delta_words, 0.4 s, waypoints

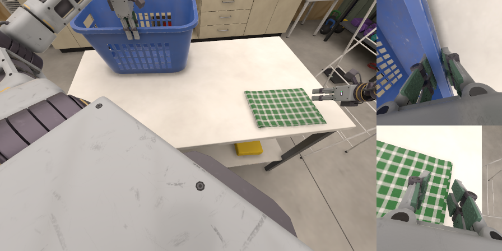R 597 492 470, -5 75 66, 100 1 6, 46. L -240 337 689, -1 99 16, 4 16 -99, 21. Camera 592, 0 85 53, 100 0 0

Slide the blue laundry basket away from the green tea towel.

R right 0 L left 61 up 3 away 20 ccw 5 close 4
